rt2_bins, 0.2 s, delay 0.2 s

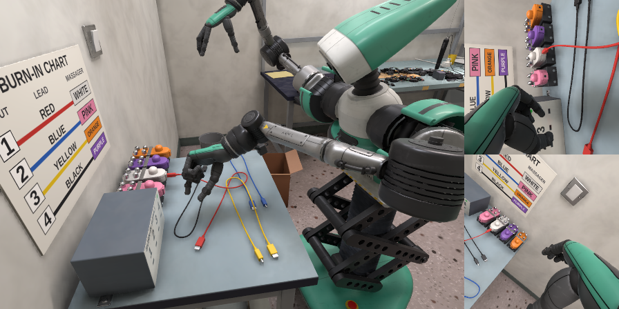R 464 -293 368, 0 0 -100, 100 0 0, 96, tips 15 -12 123, 21 106 124, 4 106 125, -13 107 122, -28 104 102. L 622 89 97, 53 45 -72, -65 76 0, 16, tips 15 -25 125, 15 -68 125, 7 -43 74, -10 -41 66, -21 -39 59. Base. Camera 637 606 489, -19 -85 -49, -97 24 -4

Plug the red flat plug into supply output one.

0 128 128 128 128 128 128 0 128 128 128 128 128 128 128 128 128 128 128 128 128 128 128 127 144 116 128 128 149 214 128 128 128 128 128 128 128 128 128 128 128 128 128 128 128 128 128 128
